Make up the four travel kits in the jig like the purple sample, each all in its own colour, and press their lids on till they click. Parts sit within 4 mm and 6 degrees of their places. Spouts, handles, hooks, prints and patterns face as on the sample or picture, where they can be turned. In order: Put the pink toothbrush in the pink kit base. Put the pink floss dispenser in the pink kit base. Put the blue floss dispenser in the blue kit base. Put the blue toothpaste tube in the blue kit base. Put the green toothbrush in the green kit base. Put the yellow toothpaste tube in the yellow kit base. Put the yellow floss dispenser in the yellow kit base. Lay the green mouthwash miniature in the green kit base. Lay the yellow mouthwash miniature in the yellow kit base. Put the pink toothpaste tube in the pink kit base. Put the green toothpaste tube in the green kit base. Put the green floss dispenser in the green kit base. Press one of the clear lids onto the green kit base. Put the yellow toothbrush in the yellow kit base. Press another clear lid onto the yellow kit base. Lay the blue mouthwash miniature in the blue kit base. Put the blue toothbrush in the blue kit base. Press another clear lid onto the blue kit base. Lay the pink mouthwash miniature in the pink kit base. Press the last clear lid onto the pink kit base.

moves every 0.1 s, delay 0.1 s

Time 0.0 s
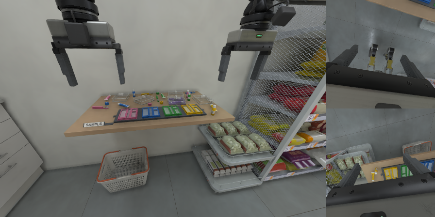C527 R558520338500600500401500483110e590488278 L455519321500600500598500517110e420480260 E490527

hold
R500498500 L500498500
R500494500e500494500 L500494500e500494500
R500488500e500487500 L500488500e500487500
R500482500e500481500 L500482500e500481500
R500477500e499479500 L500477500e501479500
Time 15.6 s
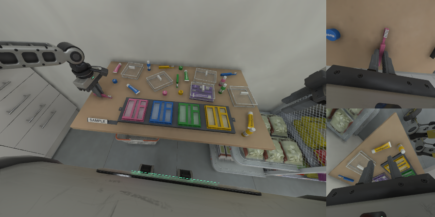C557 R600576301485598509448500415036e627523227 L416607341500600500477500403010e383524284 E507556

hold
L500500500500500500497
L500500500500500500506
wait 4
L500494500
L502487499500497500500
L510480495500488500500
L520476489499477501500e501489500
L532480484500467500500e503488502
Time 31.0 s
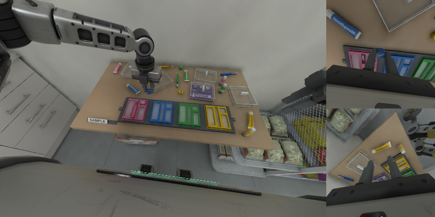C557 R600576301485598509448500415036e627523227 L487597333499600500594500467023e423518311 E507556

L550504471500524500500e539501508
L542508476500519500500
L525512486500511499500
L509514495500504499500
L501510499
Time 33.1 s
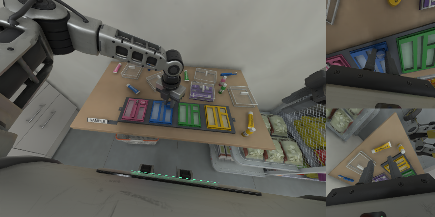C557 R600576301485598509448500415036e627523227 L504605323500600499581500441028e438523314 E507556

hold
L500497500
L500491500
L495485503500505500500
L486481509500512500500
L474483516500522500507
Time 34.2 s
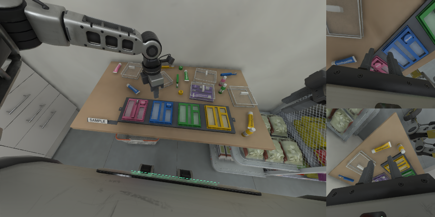C557 R600576301485598509448500415036e627523227 L481597338500600500517500401035e418520310 E507556

L461500524500543500500
L460500525500543500500
L460501525500540500500
L463503523500534500500
L471505518500525500500
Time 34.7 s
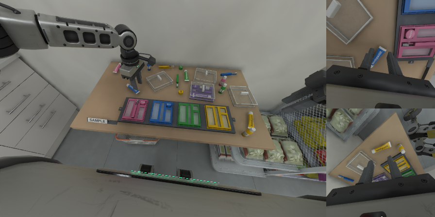C557 R600576301485598509448500415036e627523227 L462597349500600499452500412035e407523305 E507556

L483508511501516501500e496503498
L492507505501508501500
L498504501500503500500
L500502500500501500500
hold
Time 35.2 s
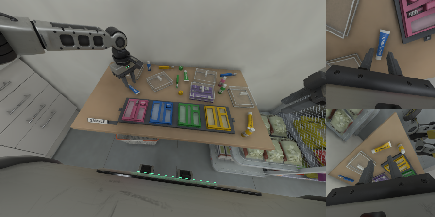C557 R600577301485598509448500415036e627524227 L455601353500600499435500424035e406525305 E507556

hold
hold
L500506500
L500512500
L500516500
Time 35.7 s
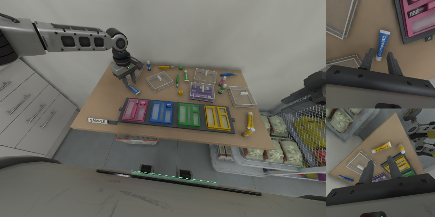C557 R600576301485598509448500415036e627524227 L455604353500600500434500424035e407526305 E507556

L500515500
L500512500
L500507500
hold
hold
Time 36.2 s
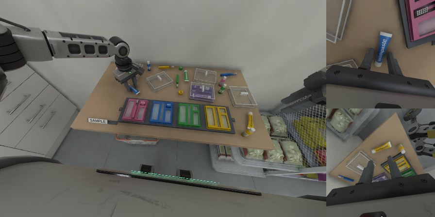C557 R600576301485598509448500415036e627524227 L455609353500600500435500424035e407528306 E507556

L500500500500500500484
hold
hold
L500500500500500500497
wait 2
L500494500500499500500
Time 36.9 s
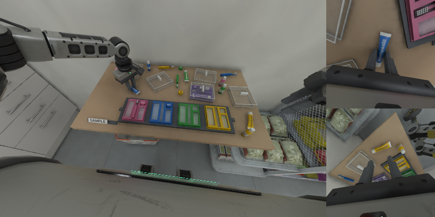C557 R600576301485598509448500415036e627524227 L455609353500600500435500424019e407528306 E507556

Re500501500 L501487498500496500500e498490499
L506479492500485500500
L513477485500473500500
L519481478500463500500
L522488474500458500500e502488500
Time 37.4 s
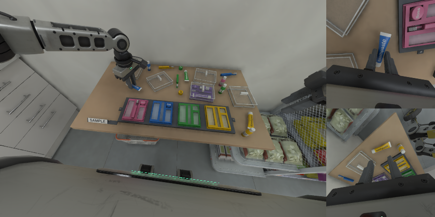C557 R600576301485598509448500415036e627524227 L461599346500600500473500404019e406523305 E507556

L524493473500455500500
L524496473500455500500
L522499473500455500500
L522500474500454500500e509495504
L523500474500454500500e512493505
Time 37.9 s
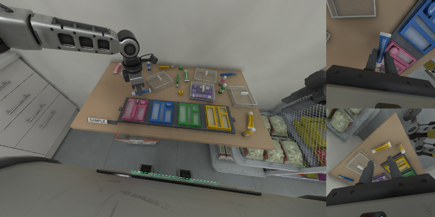C557 R600576301485598509448500415036e628523227 L472597333500600500545500411019e410519306 E507556

L523500474500454500500
L524500472500455500500
L525501471500456499500
L524505471500459499500e518500507
L521509474500466500500e520501507
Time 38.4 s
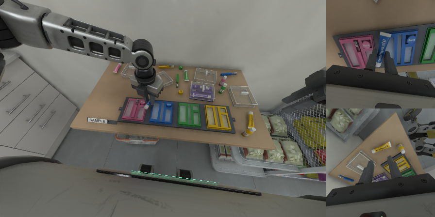C557 R600576302485598509448500415036e627524227 L486598317500600501597500476019e418518310 E507556

L513512484499479500500
L505513494499491500500
L501508500500497499500
hold
hold
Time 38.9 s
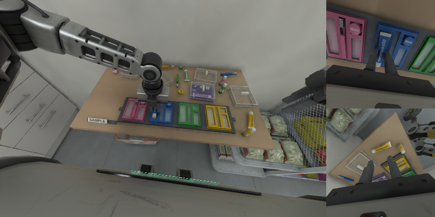C557 R600576301485598509448500415036e627523227 L489602314500600500599500489019e422520311 E507556

hold
L499501500
L499503500
L499504500
L500504501
L500505501
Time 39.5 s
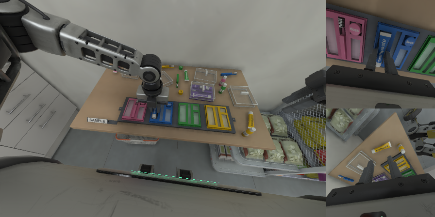C557 R600576301485598509448500415036e627523227 L488603314500600500599500489019e422521311 E507556

L500505500
hold
hold
hold
L500500500500500500506
hold
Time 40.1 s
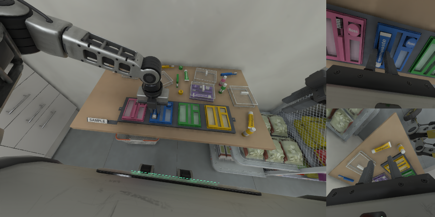C557 R600576301485598509448500415036e627523227 L488605314500600500599500489025e422521311 E507556

hold
hold
L500496500
L500490500
L504483507
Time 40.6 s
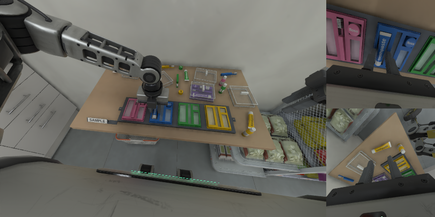C557 R600576301485598509448500415036e627523227 L488603314500600500599500489025e422520311 E507556

L511479520502499500500
L519482535504499500500e519492504
L526491548506500500500e528497506
L530497555507500499500e533502506
L531500557507500499500
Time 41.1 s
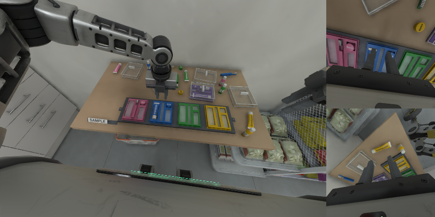C557 R600576301485598509448500415036e627523227 L500596337501600509600500490025e432518313 E507556

L531500558508499499500
L531501557508499499500
L530502554507500499500
L527503550506500499500e547515495
L520505539505500499500
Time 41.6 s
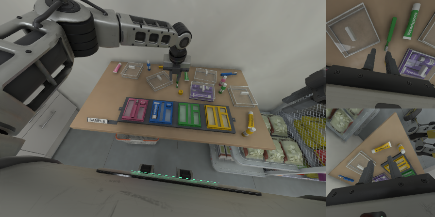C557 R600576301485598509448500415036e627523227 L514597363502598519600500491025e455526313 E507556

L512508524504500500500
L506509511
hold
hold
hold
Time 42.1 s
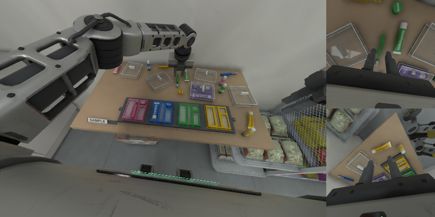C557 R600576301485598509448500415036e627523227 L518599369502598522600500491025e464530311 E507556

hold
L500506502
L500513503
L500516503500501500500
L500515503
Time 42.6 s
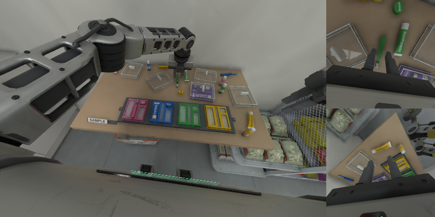C557 R600576301485598509448500415036e627524227 L518604370502598522600500490025e465533311 E507556

L500511502
L500507502
L500503501
hold
hold
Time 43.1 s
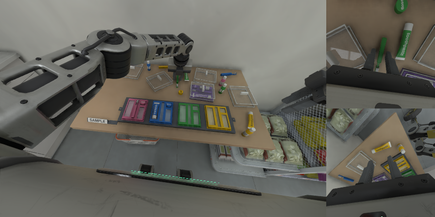C557 R600576301485598509448500415036e627523227 L518607371502598522600500490025e467536310 E507556

L500500500500500500483
hold
hold
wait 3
L500494499500501500500
L500487497500504501500
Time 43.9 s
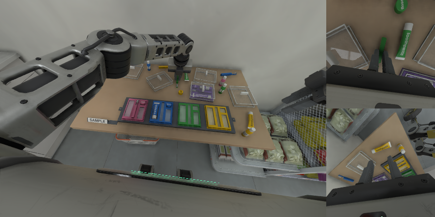C557 R600576301485598509448500415036e627524227 L518605371502598522599500489010e466535310 E507556

L500479493498515503500
L502475487496526506500
L503476478495536507500e490481505
L504482471495541507500e488481504
L504488468495543507500
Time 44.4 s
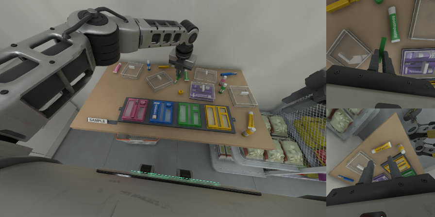C557 R600576302485598509448500415036e627524227 L519594360502599514577508436010e461526312 E507556

L505492469494544506500
L504496470493545506500
L504498471494545505500
L505499470494544503500e498499501
L504499471493544502500e497497500
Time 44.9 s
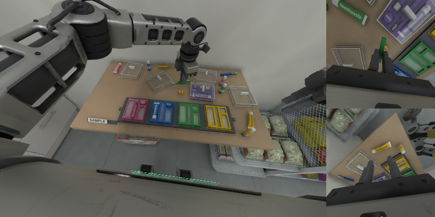C557 R600576301485598509448500415036e627523227 L522593346500600504513504401010e457525313 E507556

L504499472493544501500e497500500
L504500472493545500500e498502500
L504501471493545499500e499502500
L504500471493544498500
L505500470493544497500
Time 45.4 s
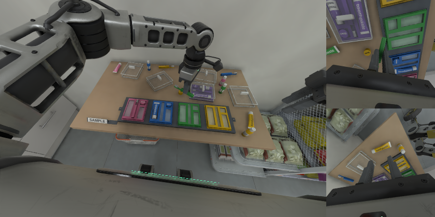C557 R600576301485598509448500415036e627523227 L524592329499600490430492429010e457525313 E507556

L505501469493544496500
L505503467493544494500
L505506466493543493500e502507500
L504512470494539494500
L504517475495533495500
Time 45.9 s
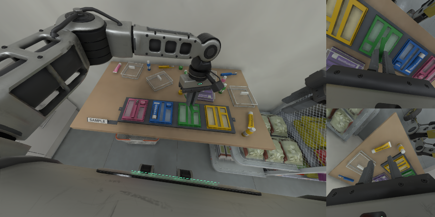C557 R600576301485598509448500415036e627523227 L527596312498598480400497498010e457530313 E507556

L502518485496520496500
L501515495498508498500
L500509500
L500503500500500500500
hold
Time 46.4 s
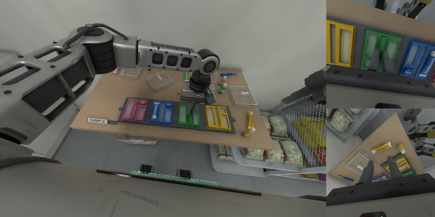C557 R600576301485598509448500415036e627523227 L527602310498598478401500511010e458535312 E507556

hold
L500501500
L500503500500501500500
L500505500
L500505500
L500505500
L500505500
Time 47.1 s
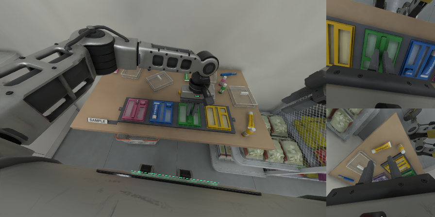C557 R600576301485598509448500415036e627524227 L527603309497597478401500511010e458536312 E507556

L500504500
hold
hold
hold
L500500500500500500504
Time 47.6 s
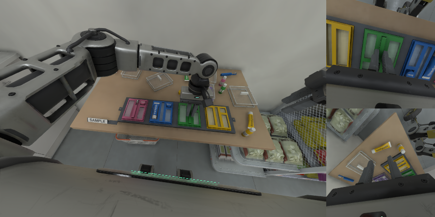C557 R600576301485598509448500415036e627524227 L527605309497598478401500511012e458537312 E507556

hold
R499500501500497499500 L500496500
R496501504500493498500 L500491502
R493505506501484497500 L498480503501496500500
R492511508502474496500e499496515 L495467503502490501500e491478503
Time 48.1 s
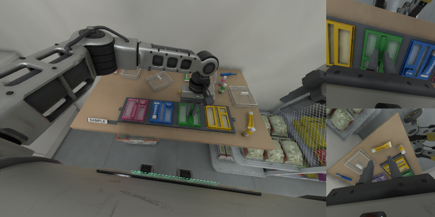C557 R598577303487599508463502407036e627522229 L526599310498598479400500507014e457534312 E507556

R492516507503465495500e499499515 L485459504503483503500e481471505
R493520506503458494500 L471457505504475504500e468470505
R495521504503454493500 L457462505504468505500e454473503
R497521503502453493500 L448471506504464504500e446476499
R498521502501453494500e498504512 L443480507505462504500e440481494
